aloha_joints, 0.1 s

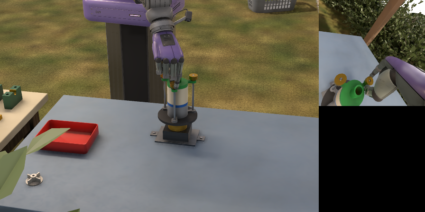R joints -35 90 97 0 -53 1, 605 409 1003, 0 0 -100, 82 57 0, 9, tips 15 27 122, 15 66 123, 6 36 86, -9 31 78, -18 32 70. Torso joints 702. Base. Camera 1735 777 1561, -83 -30 -47, -33 94 -2
[-0.612, 1.576, 0.097, -0.003, -0.931, 0.013, 0.09, 0.015, 0.027, 0.122, 0.015, 0.066, 0.123, 0.006, 0.036, 0.086, -0.009, 0.031, 0.078, -0.018, 0.032, 0.070, 0.702, 0.000, 0.000, 0.000]

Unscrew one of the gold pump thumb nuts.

[-0.610, 1.576, 0.097, 0.004, -0.932, 0.000, 0.10, 0.015, 0.027, 0.122, 0.015, 0.066, 0.123, 0.006, 0.036, 0.086, -0.009, 0.031, 0.078, -0.018, 0.032, 0.071, 0.702, 0.000, 0.000, 0.000]
